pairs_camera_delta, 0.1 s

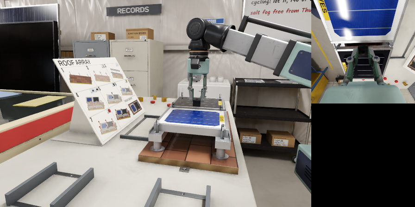R 147 -23 769, 0 98 22, -97 -6 25, 25. Base. Camera 1157, 0 -98 -22

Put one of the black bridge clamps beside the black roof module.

position x=+13 y=-18 z=-5 rotation rx=+0.0 ry=+0.0 rz=+0.0 grip=-10
